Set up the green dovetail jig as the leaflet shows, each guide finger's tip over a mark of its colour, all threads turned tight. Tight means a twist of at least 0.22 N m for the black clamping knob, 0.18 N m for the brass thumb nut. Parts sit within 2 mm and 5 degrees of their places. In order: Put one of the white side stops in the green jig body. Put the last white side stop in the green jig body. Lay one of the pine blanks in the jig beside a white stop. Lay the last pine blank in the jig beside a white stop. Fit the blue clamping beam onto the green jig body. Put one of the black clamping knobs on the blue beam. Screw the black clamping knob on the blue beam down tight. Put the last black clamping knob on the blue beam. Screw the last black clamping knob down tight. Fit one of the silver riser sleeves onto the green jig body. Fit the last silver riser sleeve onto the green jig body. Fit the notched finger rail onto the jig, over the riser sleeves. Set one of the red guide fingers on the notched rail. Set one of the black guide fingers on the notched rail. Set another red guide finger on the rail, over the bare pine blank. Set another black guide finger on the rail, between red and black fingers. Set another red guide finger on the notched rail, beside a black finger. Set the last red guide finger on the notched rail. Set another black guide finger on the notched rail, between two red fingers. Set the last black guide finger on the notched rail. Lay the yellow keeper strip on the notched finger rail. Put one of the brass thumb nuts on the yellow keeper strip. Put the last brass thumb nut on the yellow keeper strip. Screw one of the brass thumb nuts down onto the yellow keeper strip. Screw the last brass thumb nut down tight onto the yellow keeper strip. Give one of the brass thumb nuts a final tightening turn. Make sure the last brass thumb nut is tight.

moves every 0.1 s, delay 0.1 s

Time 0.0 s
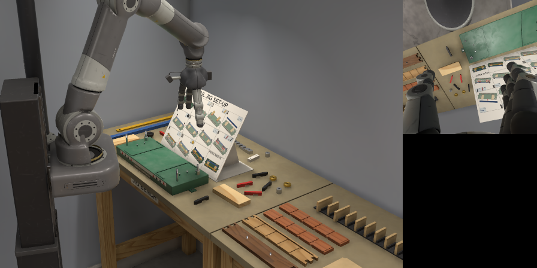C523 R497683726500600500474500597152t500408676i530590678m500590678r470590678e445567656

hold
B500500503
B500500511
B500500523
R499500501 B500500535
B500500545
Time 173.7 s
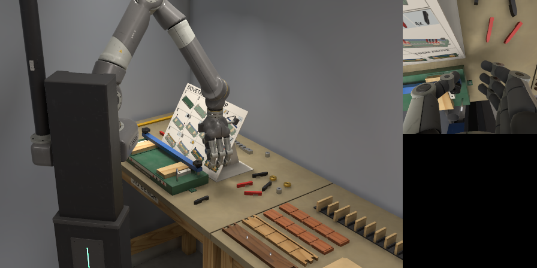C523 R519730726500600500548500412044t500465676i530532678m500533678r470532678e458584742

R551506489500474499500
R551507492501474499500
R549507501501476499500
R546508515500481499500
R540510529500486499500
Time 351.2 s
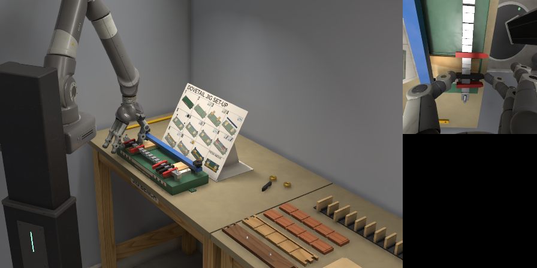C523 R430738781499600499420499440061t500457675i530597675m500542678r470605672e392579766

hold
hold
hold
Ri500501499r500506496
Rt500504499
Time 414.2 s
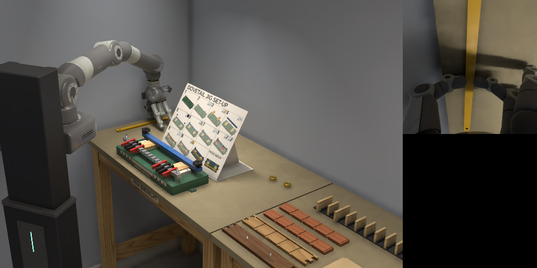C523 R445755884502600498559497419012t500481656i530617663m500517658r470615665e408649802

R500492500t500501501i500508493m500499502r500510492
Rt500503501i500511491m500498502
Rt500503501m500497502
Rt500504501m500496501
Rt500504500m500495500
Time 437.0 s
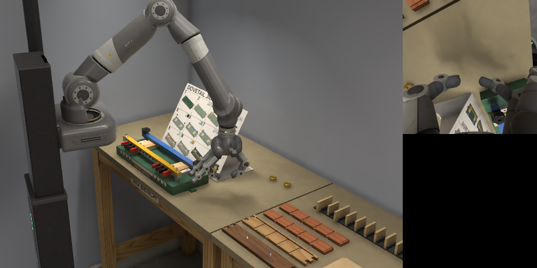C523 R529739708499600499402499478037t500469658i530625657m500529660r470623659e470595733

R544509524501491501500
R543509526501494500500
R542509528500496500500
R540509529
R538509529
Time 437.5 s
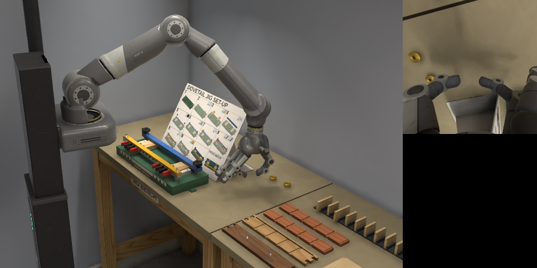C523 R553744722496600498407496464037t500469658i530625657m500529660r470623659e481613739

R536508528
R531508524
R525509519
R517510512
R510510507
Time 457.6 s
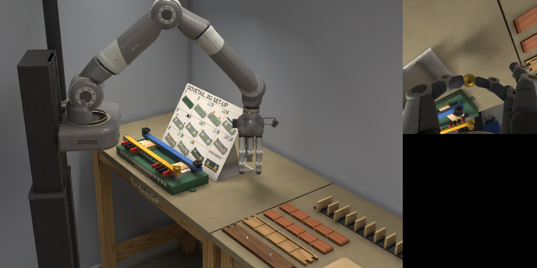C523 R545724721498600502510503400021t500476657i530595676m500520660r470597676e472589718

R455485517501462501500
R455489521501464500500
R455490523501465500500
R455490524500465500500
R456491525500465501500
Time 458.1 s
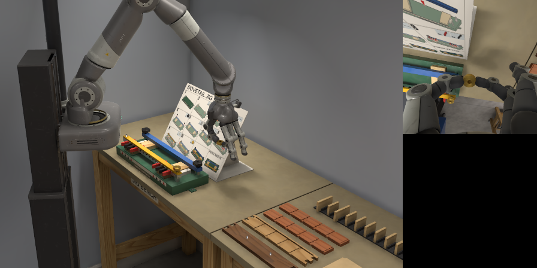C523 R519715731498600503574503433021t500476657i530595676m500520660r470597676e454574715

R456491525501465501500
R456492525501465500500
R455493525501465500500
R455497526501464501500
R457501528501463501500
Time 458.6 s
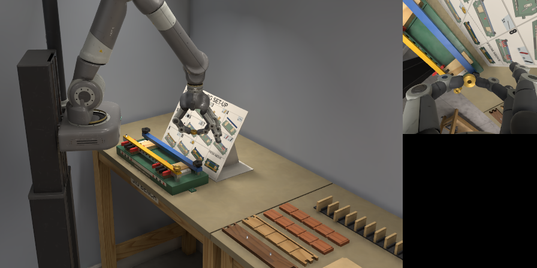C523 R494711744498600501600502495021t500476657i530595676m500520660r470597676e438566716

R459505529502463500500
R459509530502463500500
R459511530502462500500
R459512530502462500500
R459512530502463500500
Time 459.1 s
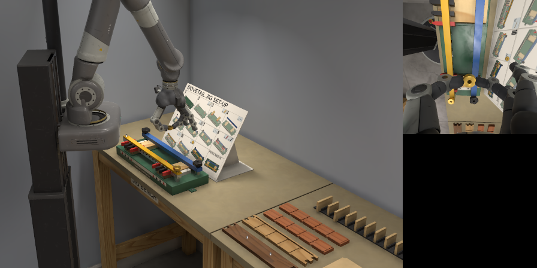C523 R470714760498600502577501564021t500476657i530595676m500520660r470597676e431564720

R460512530502463500500
R460512530502462500500
R460511530502463500500
R459511530503463500500e513508518
R459512529503463500500
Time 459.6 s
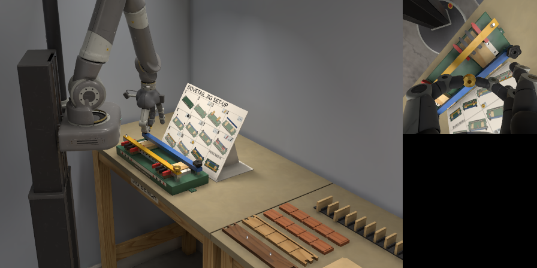C523 R447721777497600502513498599021t500476657i530595676m500520660r470597676e434566728

R463511527502465499500
R466511526502469499500
R472511521502475500500
R479511515502480500500
R487511509501487500500
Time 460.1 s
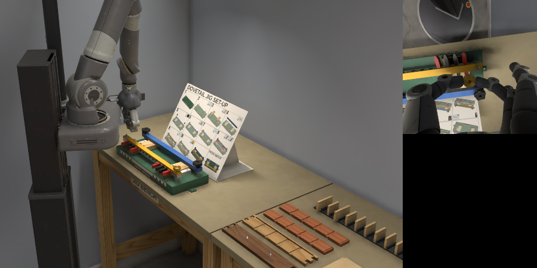C523 R427727791497600503452495587021t500476657i530595676m500520660r470597676e438572742

R493510505501494500500
R497509503501498500500
R499508500500499500500
R500504500
hold
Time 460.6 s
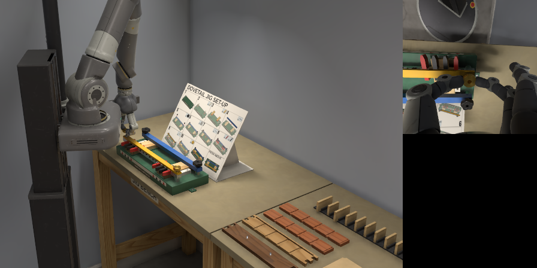C523 R423733794496600504440495580021t500476657i530595676m500520660r470597676e439575750

hold
R500501499
R500502500501500499500
R500503500
R500503500
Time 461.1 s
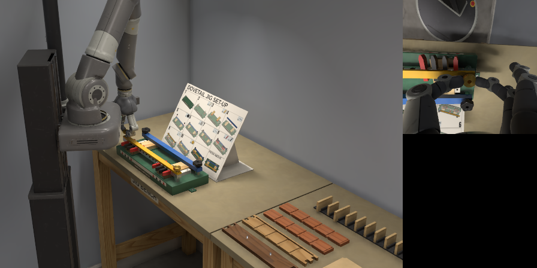C523 R423734794497600505440494580021t500476657i530595676m500520660r470597676e438575751

R500505500
R501506500
R500504500
hold
hold
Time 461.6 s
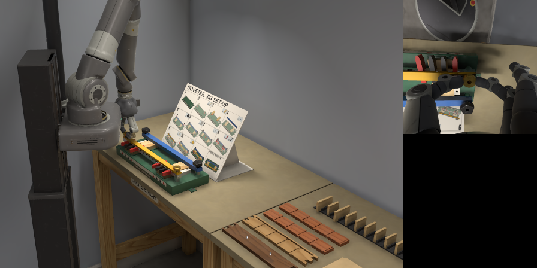C523 R423736795497600505440494580021t500476656i530595676m500520659r470597676e438577754

R500500499500507500500
R500500499500515500500
R500500499500522500500
R500500499500528500500
R500500499500533500500
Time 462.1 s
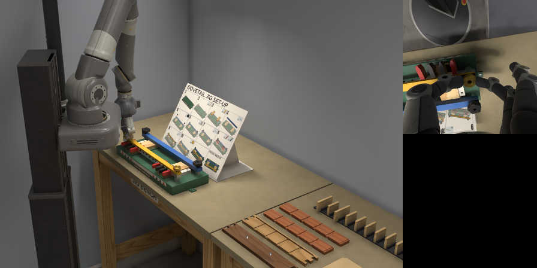C523 R423736795498600505463494593021t500476656i530595676m500520659r470597676e435576754

R500500499500535500500
R500500499500530500500
R500500499500522500500t500513495m500475485r500499500
R500500499500512500500
hold
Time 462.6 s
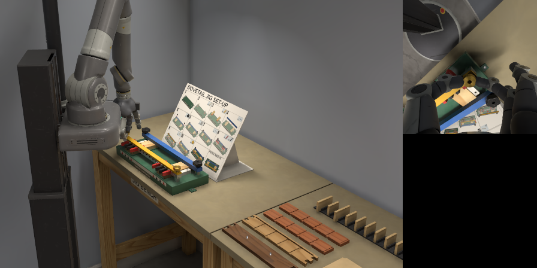C523 R423736795501600505515495599021t500476657i530595676m500520659r470596676e427574757

Rr500499500
hold
Rt500510496m500480489
Rt500503499m500493497
Rt500499500m500500501r500501500
Rt500498500m500501500
R500501500t500497500m500502500
Rt500496500m500503499
Rt500493500i500514493m500507499r500514492
Rt500496501i500520489m500506500r500518489
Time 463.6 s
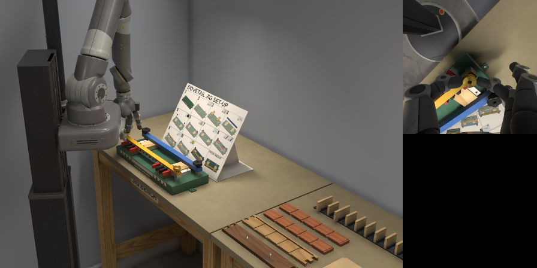C523 R423736794501600505516495599028t500473657i530595676m500524660r470596676e426574757

Ri500520488r500522486
Ri500515489m500501500r500516489
R500498500i500510492r500510492
R500491500i500507494
R500484499r500503498
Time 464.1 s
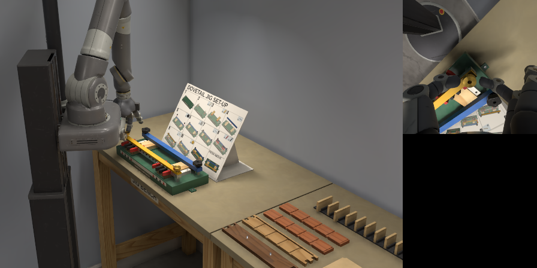C523 R423736795501600505516495599037t500469657i530620661m500529660r470622659e426574757

R500481499r500505496
R500482500r500504496
R500489500i500501499
hold
hold
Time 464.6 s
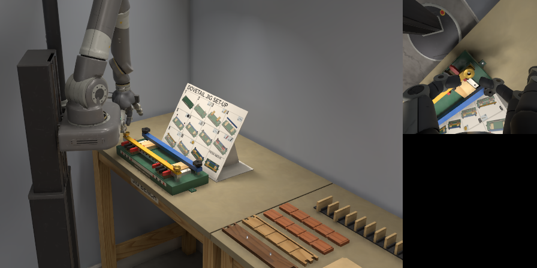C523 R423727794501600505516494599037t500469658i530624657m500529660r470624657e426570747

hold
hold
Rt500498503i500499502m500502503r500498502
Rt500486513i500491508m500515513r500491508
Rt500464520i500478515m500537519r500479515
Rt500452516i500471518m500546515r500474517
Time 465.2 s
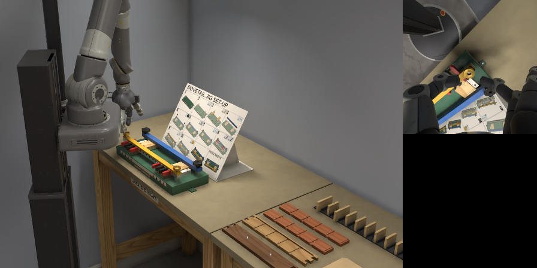C523 R423728794501600505516495599046t500465662i530623659m500534665r470622659e426570747

Rt500455506i500478512m500539506r500477513
Ri500490504m500521500r500485508
Rt500485497i500500499m500512498
Ri500502497r500496501
Rt500498499i500502498
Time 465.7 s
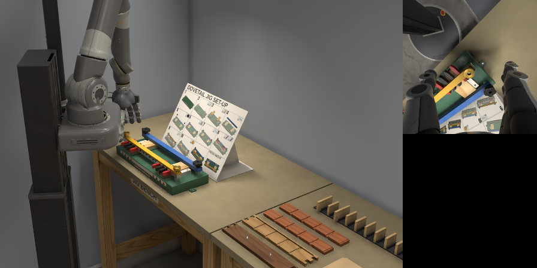C523 R423728794501600505516495599152t500409677i530587682m500586679r470592678e426570747

R500500500500498500500t500508500i500494497m500492500r500491500
R500499500500494499500t500512500i500491498m500489500r500488500
R500499500500490499500t500510499i500493498m500490499r500489500
R499499500499487499500t500508499i500492499m500491499r500490499
R500500500499486500500t500507499i500490499m500490499r500490499
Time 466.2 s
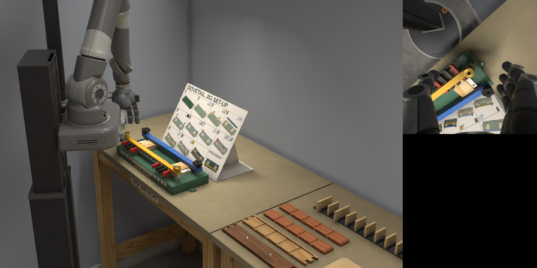C523 R423727794502600505507495600137t500419677i530579679m500578679r470578679e426570747

R500500500500486500500t500507500i500489500m500489500r500489500
R500499500500486499500t500507500i500489500m500488500r500488500
R500499500499486499500t500507500i500488500m500488500r500488500
R500499500499487500500t500508500i500489500m500488500r500488500
R500499500500487500500t500508499i500489500m500488500r500488500
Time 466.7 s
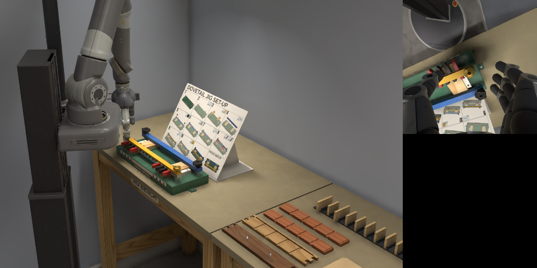C523 R423727794502600504479496598109t500429677i530562678m500561678r470561678e429570747

R500499500500486499500t500509499i500488500m500488500r500488500
R500499500499486499500t500510500i500488500m500488500r500488500
R500499500499486500500t500511500i500488500m500488500r500488500
R500499500500487500500t500511500i500488500m500488500r500488500
R500500499500487499500t500511500i500488500m500488500r500488500
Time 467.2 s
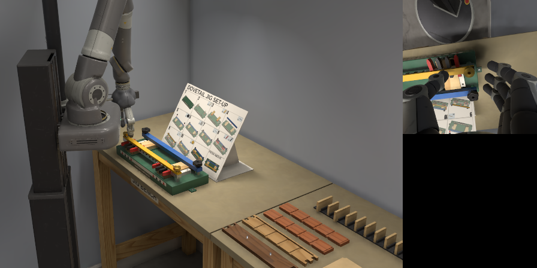C523 R423727795501600504454497589079t500441676i530545678m500543678r470543678e431571746

R500500499500486499500t500511500i500490500m500495500r500495500
R500499500499486500500t500512500i500494500m500495500r500495500
R500499500499486500500t500512500i500496500
R500499500500487500500t500512500
R500499499500487500500t500503500i500498500m500498500r500498500
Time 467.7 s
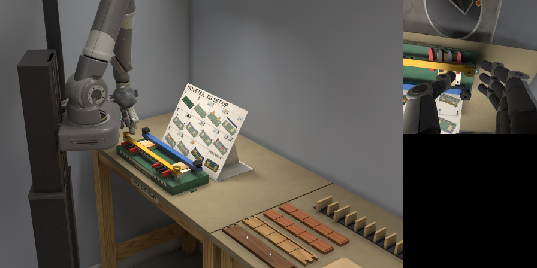C523 R423726794501600503432498573051t500458676i530531678m500532678r470532678e433571745

R500499500500486499500t500509498i500494499m500494499r500494499
R500500500499486499500t500503500i500499500m500499500r500499500
R500500500499486500500t500510498i500497499m500496499r500497499
R500499500500487500500t500501500i500503500m500503500r500503500
R500499499500487500500
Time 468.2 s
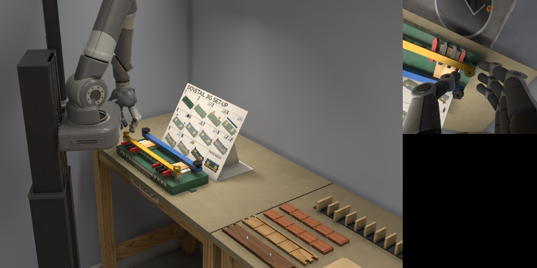C523 R423726794501600503415499552037t500467675i530528678m500528678r470528678e436572744

R500499499500486500500t500498501
R500500500499486500500
R500500500499486499500
R500499500500486499500
R500499500500487500500
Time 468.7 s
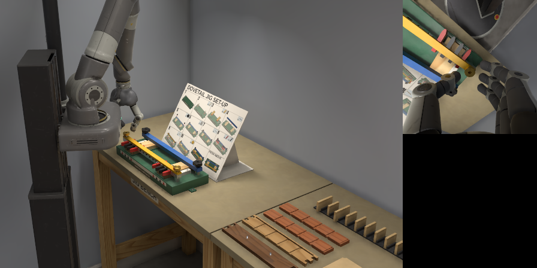C523 R423726794501600502404500528040t500467676i530530678m500531678r470530678e438572744

R500499500500487500500
R500499500499486500500
R499499500499486500500
R500500500500487500500e508503498
R500500499500486500500
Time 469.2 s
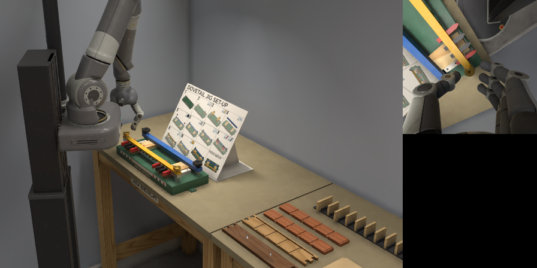C523 R423725794501600502400501501040t500467676i530530678m500531678r470530678e441573743

R500499499500486500500
R500499500500486500500
R500499500499487500500
R501499500499487500500
R500500500500486500500
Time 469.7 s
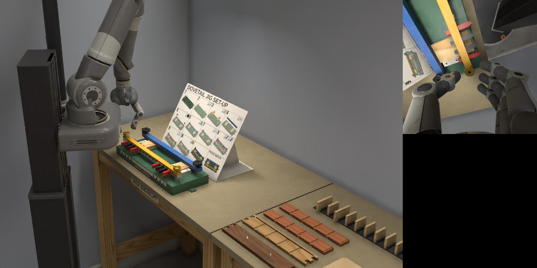C523 R423725794500600501403501474040t500467676i530530678m500531678r470530678e445574741

R499500499500486500500
R500499499500486500500
R500499500500486500500
R500499500500487500500
R500499500500487500500
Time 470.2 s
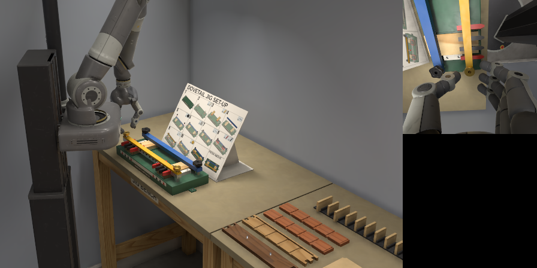C523 R423725794500600501414500449040t500467676i530530678m500531678r470530678e448576741

R500500500499486500500
R500500500499487500500
R500501500500488500500
R500504500500491500500
R500508500500494500500
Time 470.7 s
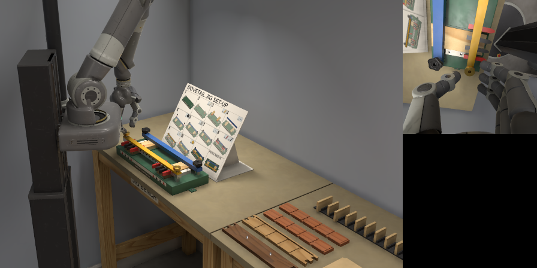C523 R423725794500600500430500429040t500467676i530530678m500531678r470530678e451577740

R500507500500497500500
R500503500
hold
hold
R500500500
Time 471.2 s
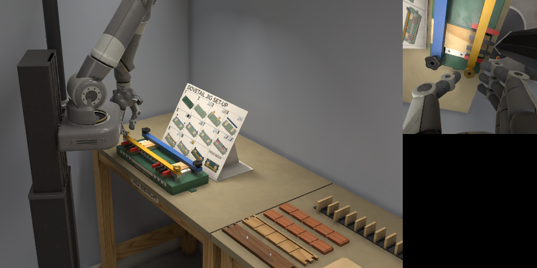C523 R423727794500600500434500425040t500467676i530530678m500531678r470530678e452579742

R500503500
R500507500
R500509500
R500509500
R500506500
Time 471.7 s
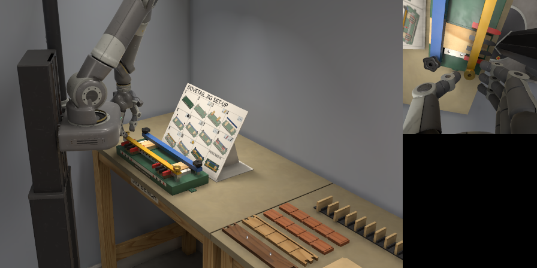C523 R423730794500600500434500425040t500467676i530530678m500531678r470530678e453580745

hold
hold
R500500499
hold
Rt500508500i500492500m500493500r500493500
Rt500503499i500499500m500499500r500499500
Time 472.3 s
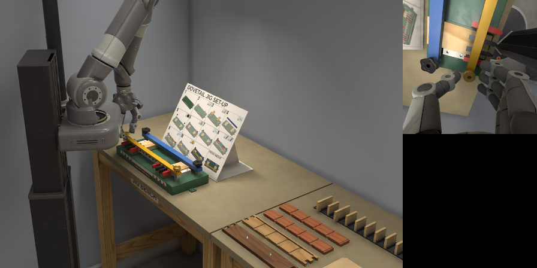C523 R423731794500600500434500425040t500467676i530530678m500531678r470530678e453581746

Rt500511497i500495499m500495499r500495499
Rt500505500i500495500m500496500r500496500
Rt500503501i500496501
Rt500497501i500496501m500497501r500497501
Rm500496500r500497500
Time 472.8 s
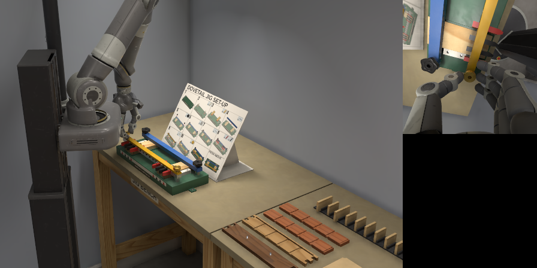C523 R423731794500600500434500425027t500474676i530523678m500524678r470524678e453581746

Rt500510497i500496498m500497499r500497499
Rt500521493i500491496m500492497r500492497
Rt500525490i500489495m500489496r500490496
R499500499500511500500t500520492i500493498r500493498
R498499498500532500500t500517494m500487496
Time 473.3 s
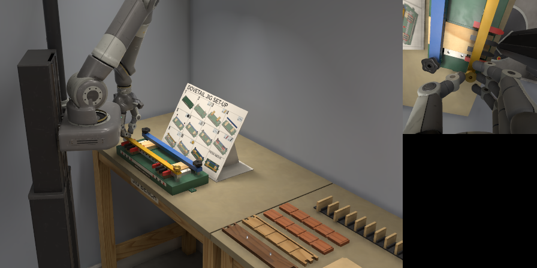C523 R424732795500600500432500426022t500478675i530512674m500524678r470514675e453581746

R498499498500546500500t500513496i500501501m500488497r500501501
R498499498500551500500t500511496i500502501m500491497r500502501
R498499499500553500500t500509497i500503501m500493498r500503501
R498500499500553500500t500507498i500504502r500504502
R498500499500553500500t500505498m500494498
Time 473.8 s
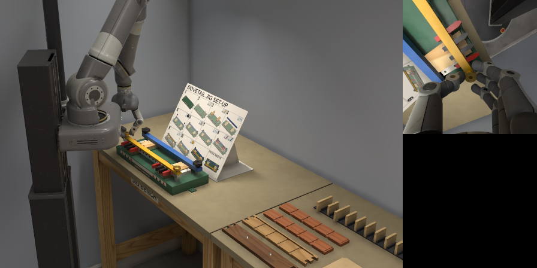C523 R424732794500600500400500507023t500478675i530513675m500524678r470515676e446578748

R498499500500553500500i500503501m500493498r500503501
R498499500500554500500t500504499m500495499
R499500500500553500500m500494498r500502500
R499500500500553500500t500505498r500501500
R499499501500553500500t500506498
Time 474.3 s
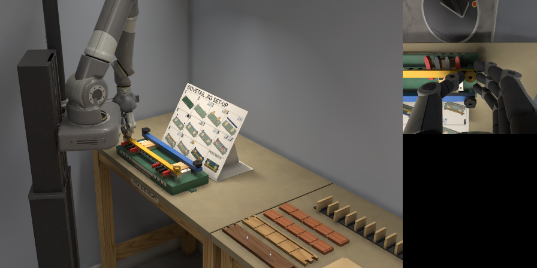C523 R423732794500600500454500589024t500477676i530517677m500524678r470519677e436574751

R500500501500552500500t500507498i500499500m500493498r500499500
R500500500500552500500t500508498
R500499500500552500500
R500499500500552500500t500507498m500492498r500499500
R500500501500552500500t500506498m500494499
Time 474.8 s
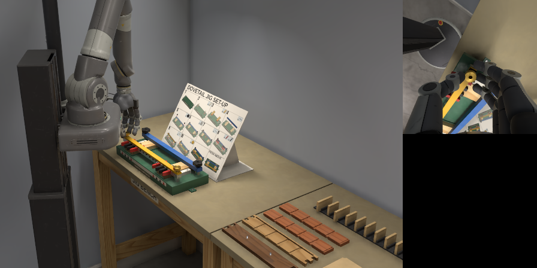C523 R423731794500600500552500586023t500477676i530516677m500524678r470518677e427573753

R500500500500552500500t500504498i500501500m500495499r500501500
R501499500500552500500t500504499
R501500500500552500500t500503499i500502501m500496499
R500500500500553499500m500494499
R500500500500552499500
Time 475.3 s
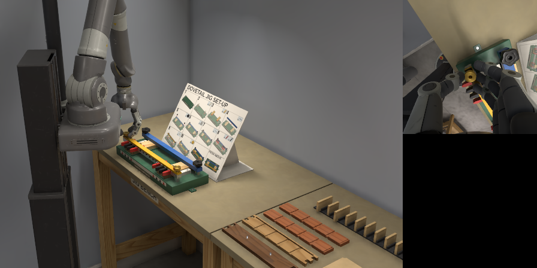C523 R423732794499600500600501501024t500476676i530517677m500524678r470519677e419572755

R500500500500552500500
R500500499500552500500t500504499
R501500499500552500500m500496499e489500502
R500500500500552500500m500496499
R500500499500552500500t500504499
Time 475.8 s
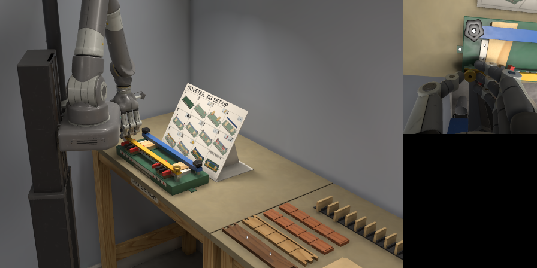C523 R423731794500600500553500415024t500476676i530518678m500523678r470519677e411572756

R500500499500552500500m500497499r500501501
R500500499500542500500m500496499
R500500499500520500500t500503499
Rm500497499
Ri500501500
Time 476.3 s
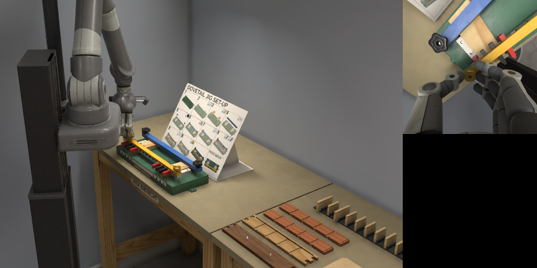C523 R423732794500600501486501401024t500476676i530518678m500523678r470520678e405572758

hold
Rt500502500m500499500
Rt500501500i500499500m500499500
Rt500499500i500501500m500501500r500502500
Rt500497500i500503500m500503500r500503500
Rt500496500i500504500m500504500r500505500
Rt500493499i500509500m500507500r500508500
Ri500509500r500507500
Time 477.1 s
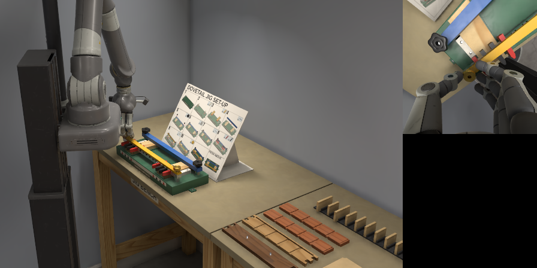C523 R423732794500600500487500401031t500472677i530521678m500526679r470524678e405572758

Rt500497499m500503499
Rt500499500
hold
R500498500500490500500
R500496500500469500500
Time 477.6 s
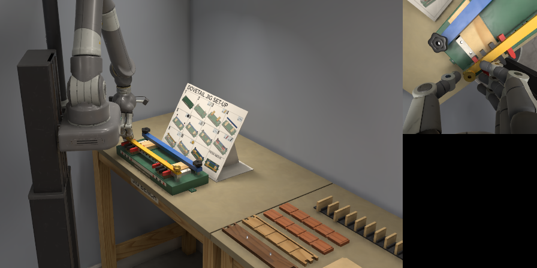C523 R423731794500600500489500401039t500468676i530529678m500530678r470530678e405572758

R500496500500453500500
R501498500500448500500
R500500500500448500500
R500500500500448500500
R500500500500448500500
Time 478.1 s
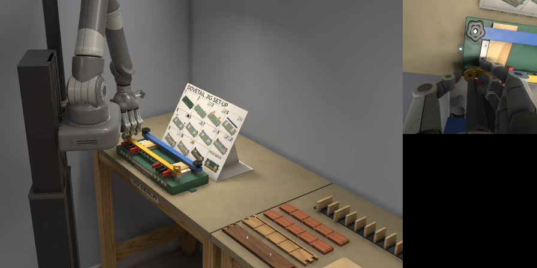C523 R423730794500600500572500430039t500468676i530530678m500530678r470530678e411571755

R500500500500448500500
R500500500500448500500
R500500500500448500500
R500500499500448500500
R500500499500448500500
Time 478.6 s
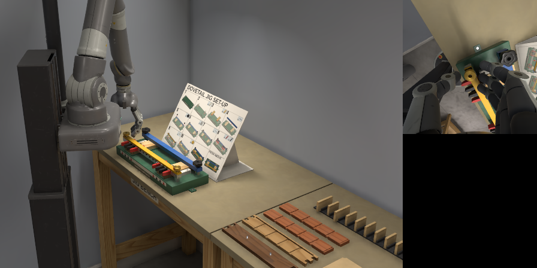C523 R423730794500600500597500525039t500468676i530530678m500530678r470530678e418571754

R500500500500448501500e519502496
R500500500500449501500
R501500500500449500500
R500500500500448500500
R499500500500448500500
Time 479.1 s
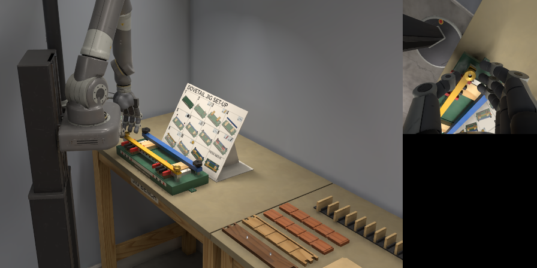C523 R423730794500600500530500595039t500468676i530530678m500530678r470530678e427572752

R500500500500448500500
R500500499500448500500
R500500500500449500500
R500500500500449500500
R500500500500448500500
